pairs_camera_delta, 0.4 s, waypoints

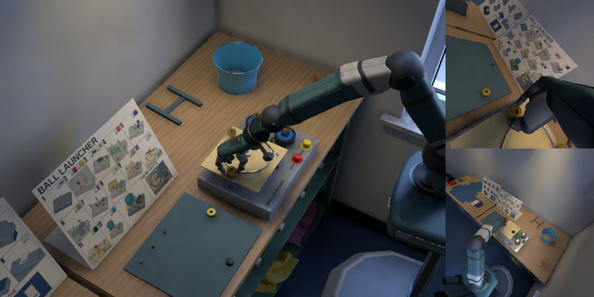R 23 62 1670, 0 67 74, -100 -6 5, 18, tips 15 24 124, 15 70 125, 6 44 74. Base. Camera 2249, 0 -68 -74

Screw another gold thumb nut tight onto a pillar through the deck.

position x=+2 y=+15 z=-18 rotation rx=+0.0 ry=-1.3 rz=-1.6 grip=-1 thumb thumb_x=+0 thumb_y=+0 thumb_z=+0 index index_x=+1 index_y=+0 index_z=+0 middle middle_x=+0 middle_y=+0 middle_z=+0 | base forward=+0 left=+0 turn_left=+0.0
